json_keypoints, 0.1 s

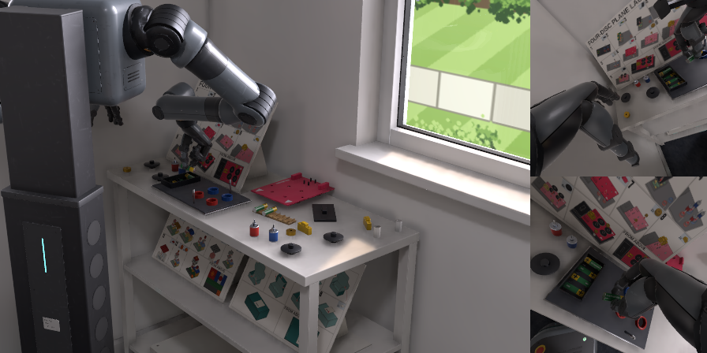R 430 -102 94, -29 18 -94, 78 -53 -34, 0, tips 16 34 123, 24 57 125, 6 45 64, -14 43 56. L 419 180 194, 0 0 -100, -94 34 0, 96, tips 17 13 122, 29 -106 123, 6 -107 125, -18 -107 121. Base. Camera -1542 -1036 849, 89 31 -34, 33 -94 0
{"right": {"points": [464.3, -123.5, 206.8, 422.0, -96.3, 97.4, 437.6, -107.1, 90.5], "thumb": [15.7, 34.4, 123.0], "index": [24.4, 57.5, 124.9], "middle": [5.6, 44.7, 63.5], "ring": [-13.5, 42.7, 56.4]}, "left": {"points": [419.3, 180.2, 314.4, 364.2, 199.9, 194.6, 473.3, 160.4, 194.2], "thumb": [16.9, 12.7, 121.9], "index": [29.1, -106.0, 123.5], "middle": [5.6, -107.0, 124.6], "ring": [-18.0, -107.0, 121.0]}, "base": [0.0, 0.0, 0.000]}

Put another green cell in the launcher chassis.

{"right": {"points": [484.9, -71.5, 198.9, 439.3, -40.7, 91.8, 451.6, -55.3, 84.3], "thumb": [17.8, 44.5, 120.3], "index": [23.5, 47.9, 121.5], "middle": [5.6, 44.8, 63.5], "ring": [-13.4, 42.7, 56.3]}, "left": {"points": [419.4, 180.3, 314.3, 364.3, 199.9, 194.5, 473.4, 160.4, 194.1], "thumb": [16.8, 12.6, 122.0], "middle": [5.6, -106.9, 124.6]}}
